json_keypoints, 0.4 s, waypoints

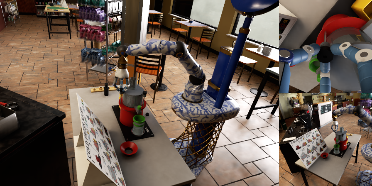R 610 -42 272, 1 0 -100, -98 -19 -1, 21, tips 0 -19 146, 15 9 146, -17 9 146. Base. Camera 924 1012 878, -34 -80 -50, -94 34 9
{"arm": {"points": [609.2, -42.2, 392.2, 629.9, -37.8, 272.4, 589.7, -45.7, 272.1], "thumb": [0.0, -18.6, 146.0], "index": [15.2, 8.9, 145.7], "middle": [-17.0, 9.1, 146.2]}, "base": [0.0, 0.0, 0.000]}

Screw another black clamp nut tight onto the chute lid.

{"arm": {"points": [617.1, -38.6, 393.1, 628.1, -28.3, 272.1, 591.6, -53.2, 274.7], "thumb": [0.0, -20.6, 146.1], "index": [16.8, 10.2, 146.0], "middle": [-18.8, 10.2, 146.5]}, "base": [-0.2, 0.1, 0.000]}
